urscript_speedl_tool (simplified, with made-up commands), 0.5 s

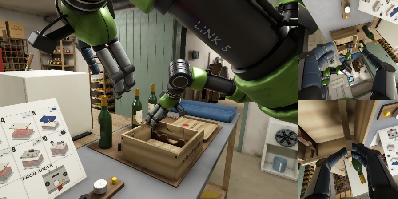R 19 250 662, -53 84 11, -53 -23 -82, 3, tips 0 -10 145, 12 9 147, -12 11 146. L -80 37 342, 7 80 60, -72 -38 59, 70, tips 0 44 145, 12 -43 147, -12 -43 147. Base. Camera 408, 0 23 97, 100 -2 0

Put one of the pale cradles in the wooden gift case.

right: speedl(in_tool([0.009, 0.015, 0.005, 0.02, 0.00, 0.02]), a=5)
right: rq_move(255)
right: set_thumb([0.000, 0.000, 0.000])
right: set_index([0.000, 0.000, 0.000])
right: set_middle([0.000, 0.000, 0.000])
left: speedl(in_tool([0.000, 0.000, 0.000, 0.00, 0.00, 0.00]), a=5)
left: rq_move(113)
left: set_thumb([0.000, 0.000, 0.000])
left: set_index([0.000, 0.000, 0.000])
left: set_middle([0.000, 0.000, 0.000])
set_base([0.000, 0.000, 0.000])
